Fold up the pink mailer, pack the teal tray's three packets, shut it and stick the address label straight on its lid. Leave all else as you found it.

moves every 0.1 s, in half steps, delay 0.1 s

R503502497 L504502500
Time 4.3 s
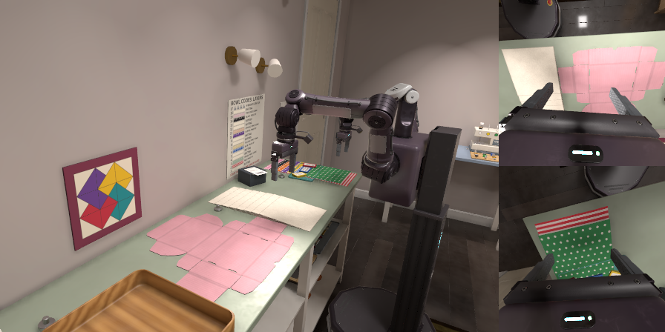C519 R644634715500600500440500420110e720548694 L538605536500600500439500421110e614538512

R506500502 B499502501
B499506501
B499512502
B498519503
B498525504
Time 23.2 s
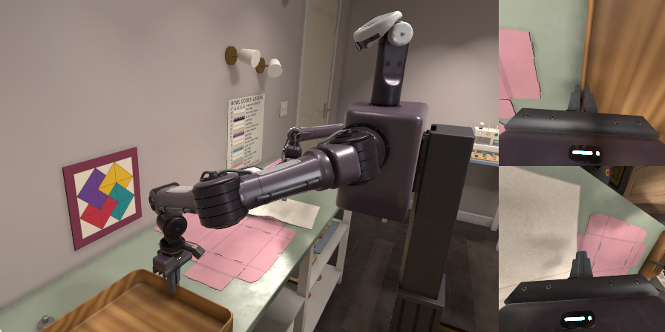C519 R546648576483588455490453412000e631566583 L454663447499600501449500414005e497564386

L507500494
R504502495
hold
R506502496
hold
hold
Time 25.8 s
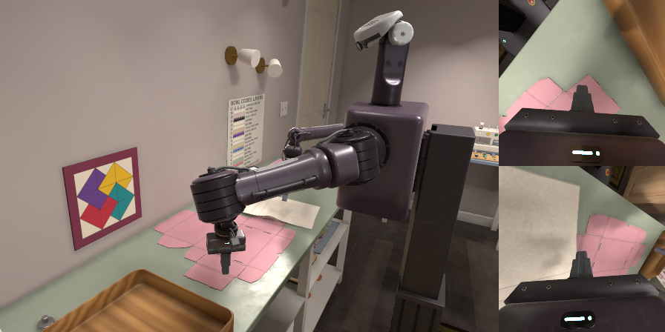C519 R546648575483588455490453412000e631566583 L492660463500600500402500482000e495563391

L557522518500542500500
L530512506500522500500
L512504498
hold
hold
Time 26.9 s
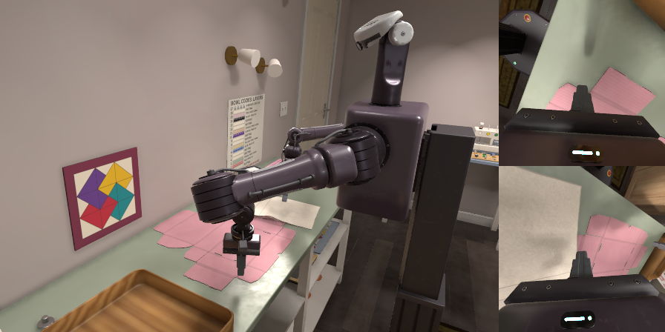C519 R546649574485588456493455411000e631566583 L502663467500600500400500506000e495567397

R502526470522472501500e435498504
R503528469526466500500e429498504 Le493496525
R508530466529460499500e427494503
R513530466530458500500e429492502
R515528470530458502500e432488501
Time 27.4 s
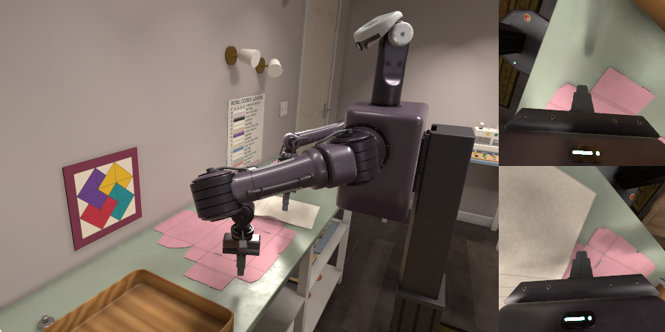C519 R547657567496596474522475406000e624563584 L502663467500600500400500506000e494566397

R523526473526460500500e435484500
R525522478523464501500e442488499
R524518484522468501500e444488498
R523512488515476500500e449488497
R519508491511482500500e458494497
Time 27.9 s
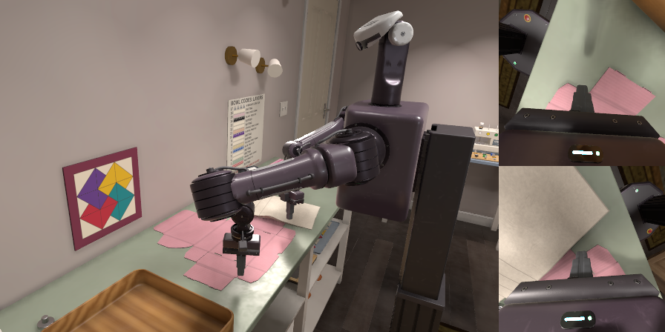C519 R551662561500600496554497416000e618557585 L502663467500600500400500506000e494566397

R513506495506490501500e460500496
hold
hold
R505500498
hold
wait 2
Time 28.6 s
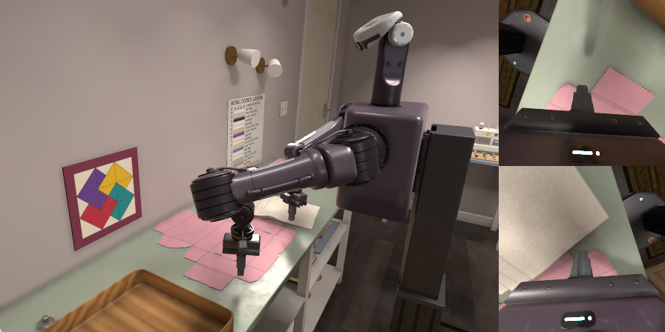C519 R553663560499600500559500419000e616555585 L502663467500600500400500506000e494566397

R505502498
R507502499
hold
R504502500
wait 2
R503532499501498498500 L502534494
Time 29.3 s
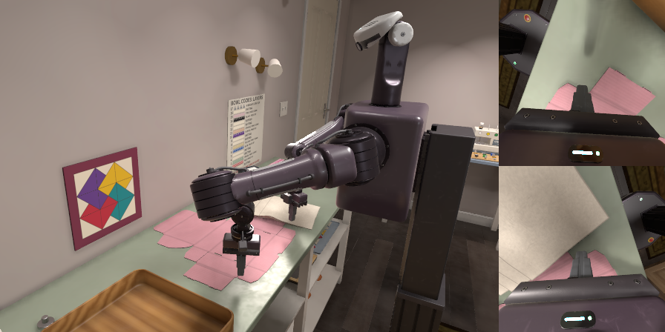C519 R553663560500600500559500419000e617555585 L502663467500600500400500506000e494566397

R501560498 L503562493
R501554498 L501554494500502500500
R501530498 L499528497
R504512500502500501500 L503512497
hold
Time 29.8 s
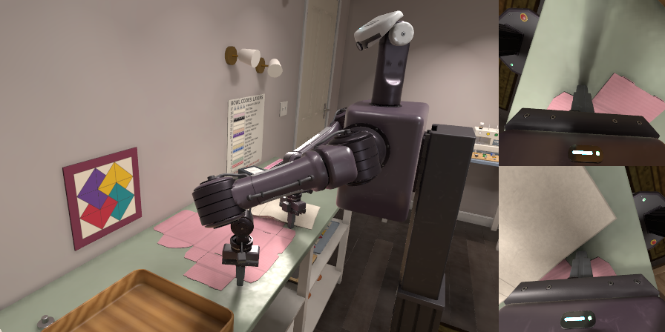C519 R553672560500600500559500419000e613560585 L502672466500600500400500507000e495570398

hold
R504506500 L506506501
R503502497 L507502503
R501500494 L510502507
R496500485 L511502509
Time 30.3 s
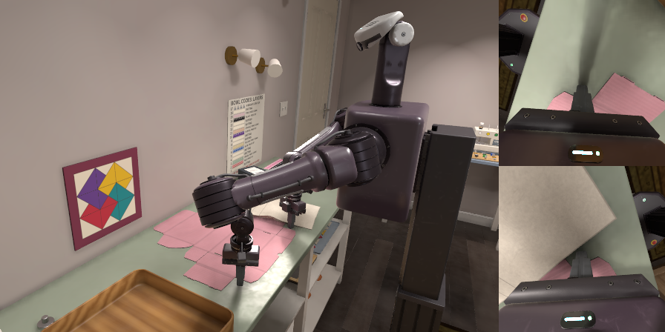C519 R553672560501600500559500419000e613560584 L502672467500600500400500507000e495570398

R493500475 L504502495
R493500466 L495502476
R489500456 L487500459
R485500450e435512483 L483500453
R483500453500502500500e439508484 L484502456
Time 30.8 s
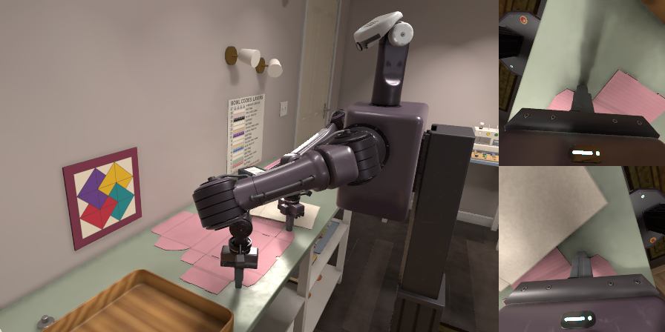C519 R550672553501600501559500419000e608561584 L500672462500600500400500507000e496569395

R486502461 L487502464
R495502476 L495500481
hold
hold
hold
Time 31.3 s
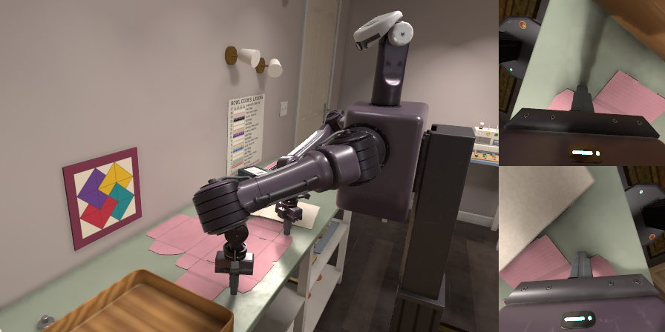C519 R547672546501600501559500419000e601562582 L497672456500600500400500507000e497568388

R502500494 L504500502500502500500
R503498493 L503498503
R501494492497502501500 L503494503503502499500
R501486494495502502500 L505488504505500498500
R500478491491500505500 L508480508509500495500
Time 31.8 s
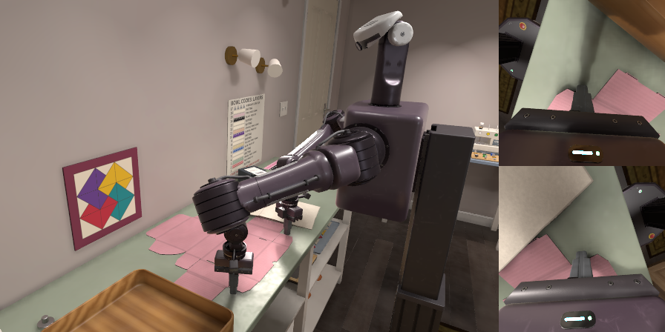C519 R548671545501600500558500418000e601562582 L497671456500600500400500508000e497567387

R498474490488498508500 L510474511511500494500
R496472485487500510500 L511470514514500493500
R494470480488500508500 L514470519514500493500
R490470474491500505500 L517470525509500495500
R485472469 L521472533e482498542
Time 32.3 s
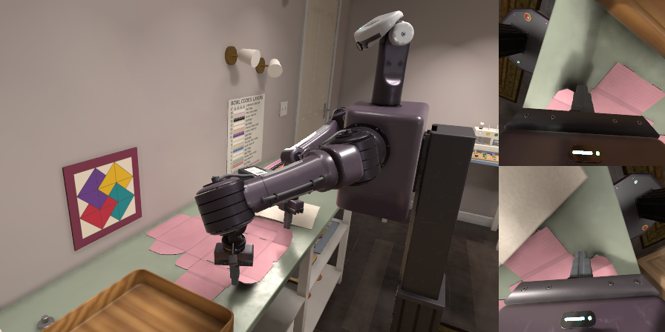C519 R546663543495600491558496419000e608559584 L498663458505599509400504508000e499564381

R480478461 L527478542e476496555
R477486453 L531484548e477506564
R476492450 L530492550e479512569
R477500448 L533500549
R477510448 L531510548
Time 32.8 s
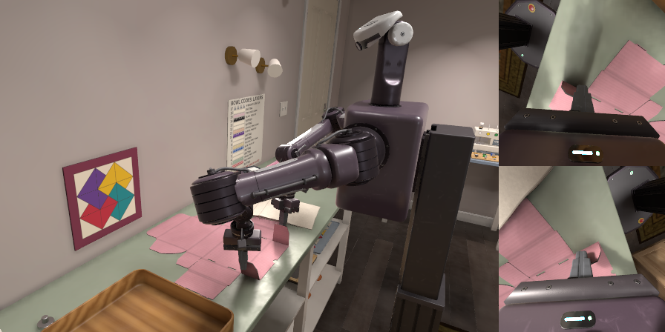C519 R539659531494599490558495419000e600559582 L505658470506599510400505508000e496564390

R476520450e431520468 L532520547
R478532456e435522465 L530532541
R481540463e446524468 L524542535
R490544474 L516546522
R495542482 L511542514
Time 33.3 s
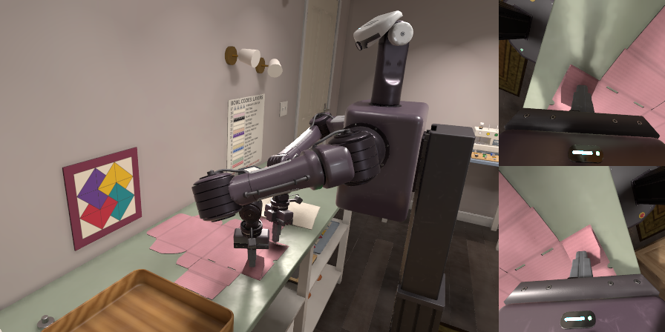C519 R533666520495599490558495419000e586564575 L512666482506599510400505508000e494570405

R501528492 L507526505
R503506497 L503504499
R507480503 L500476491
R512454512 L496450485
R519436526 L486436472
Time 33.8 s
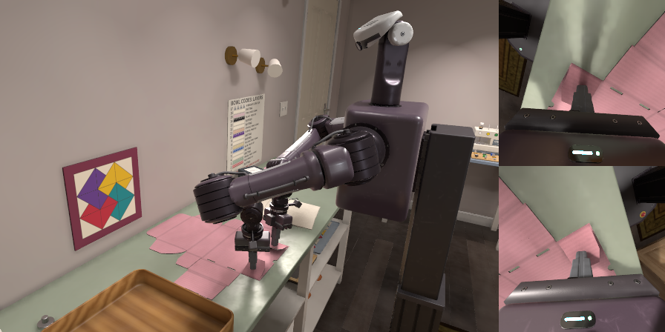C519 R533667519494599490558495419000e585566574 L512666483506599510400505508000e494572406

R527434538 L482436457
R534440552505500498500e529458519 L475440443495500502500e496458470
R531450564509500493500 L463452440491500505500
R495482572509500493500 L437482470491500505500
R453512573 L411512503
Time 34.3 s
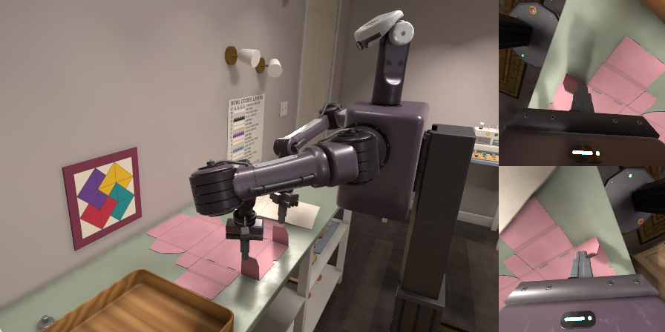C519 R539651533496600494558497419000e596555581 L503651470503600507400503508000e494561394

R434526576503500497500 L400526520495500502500
R432528575503500497500 L401528522
R435526574e429508467 L404524519497502503500
R438524571504500500500 L408522517497500503500e491502586
R438520571505500498500 L409522515497500503500
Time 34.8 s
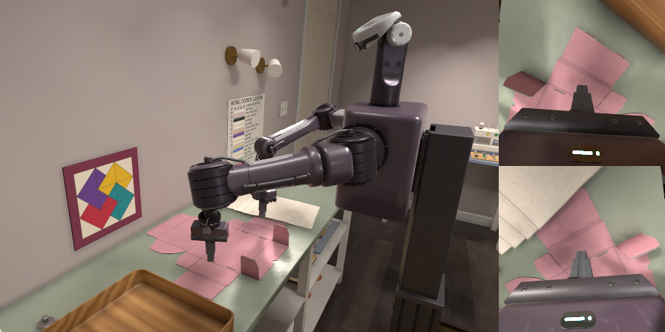C519 R520658554499600497558498418000e589555578 L475657476503600503400502508000e493562401

R441524570503498497500 L410524517497502503500
R447528558502496496500 L428526521497504501500
R457528538502494496500e402532414 L447526523496506498500e517514636
R478518515e420526424 L476518516e520510620
R501506487498494499500 L508502512
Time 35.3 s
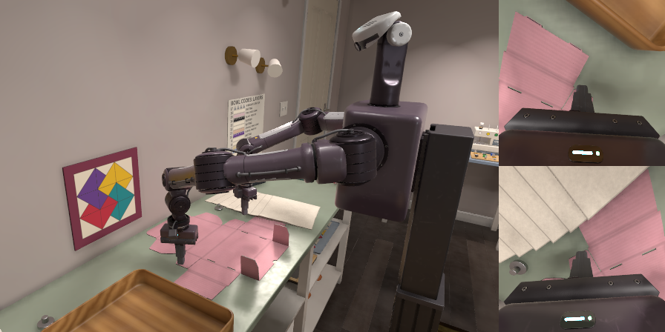C519 R502664573502600500559499419000e574558568 L450664481502600499400502509000e492562421

R519506467
L553506508500512496500
L558510512
hold
R525516452 L554514512
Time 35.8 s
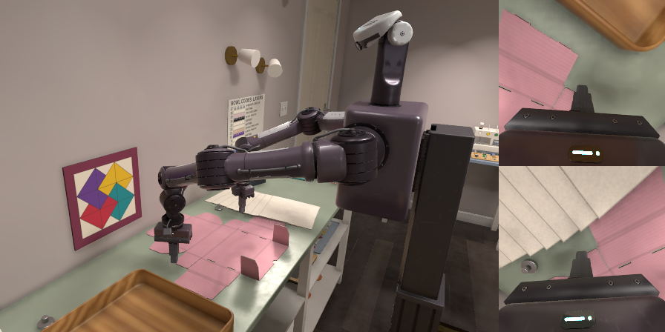C519 R501663576500600501557500418000e572558567 L447663481500600500400500507000e492561423

R529538454493488495500 L561536520501514492500
R531562453 L571560527500516491500
R530558450493488495500 L570554524500516491500
R526536450 L564532519
R522518444 L566516518
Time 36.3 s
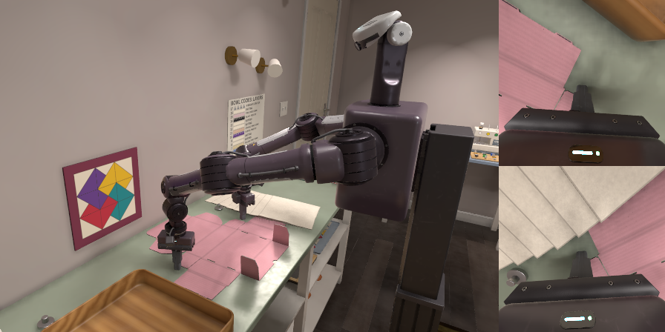C519 R502672575501600500558499419000e571563564 L449672483501600499400501509000e494566429

R519514432 L575512524
R520512430 L577510525
R522510435
R522506440491488496500 L569504517
R522498440488488497500 L566496518505514489500
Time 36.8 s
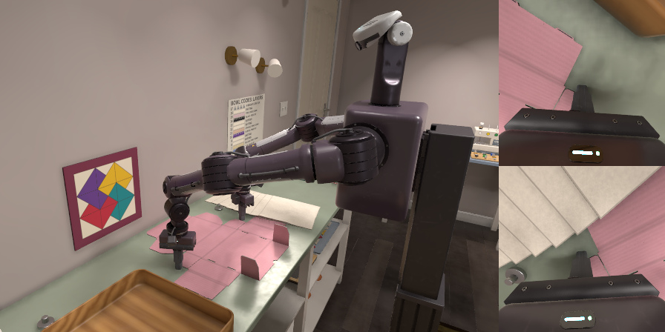C519 R501672574501600501558500418000e570564563 L450672485500600499400500508000e495567430

R519488441485488500500 L567486521510514487500
R518482438481490503500 L568480523513514486500
R515478435481490503500 L569476526513514486500
R512476431481488503500 L570472530515514487500
R507476424484488502500 L571474537
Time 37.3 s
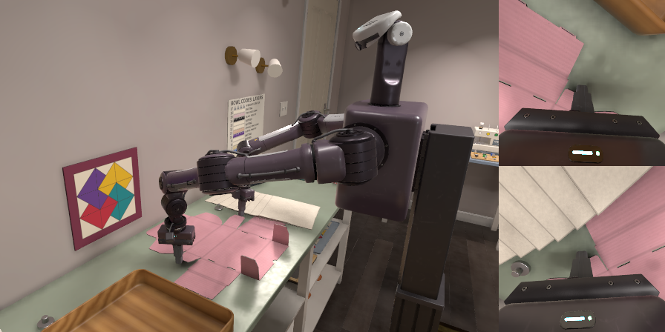C519 R500666573497600493557496418000e574561567 L450666486504600507400504508000e493564425

R505478419 L573476543
R500484410 L577480553
R494492404 L583488560
R493500405 L582498557
R494504408 L579504554
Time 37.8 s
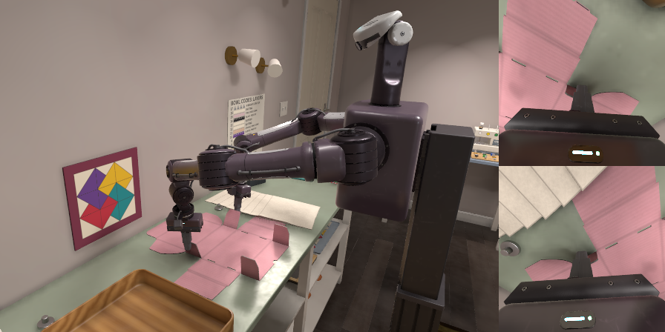C519 R496659564495599489559494419000e572558567 L456659495506599510401505510000e493561426

R497514407 L579510554
R499524406497490497500e436524417 L582518553501512494500
R505536408495488496500 L583532549
R509544414 L584542543
R517552425 L580546531501514494500e551534594
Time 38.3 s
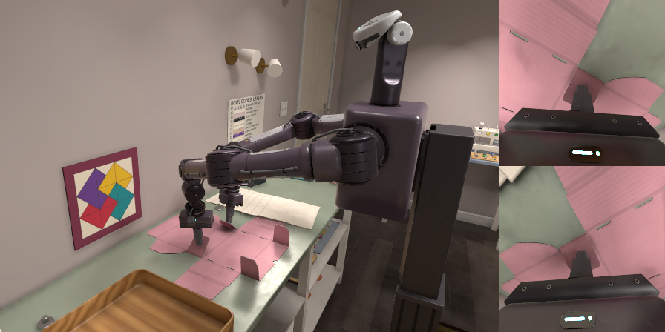C519 R488663550495599489559494419000e564560558 L464663508507599510401506509000e496565437

R527552433495488496500 L576546520e550532590
R532536442 L572530510501514494500e545528576
R535506454495490496500 L562504498500512496510e529510548
L571506498499514493505
hold
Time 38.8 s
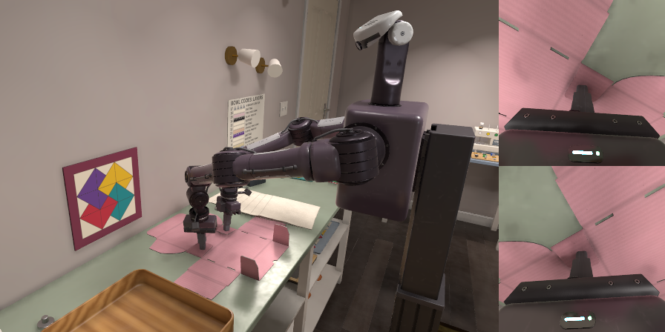C519 R486670546495599489558494419000e561565552 L466670512506599510401505509000e499567443

hold
R537508451495488496500
hold
R537510446 L570508500
hold
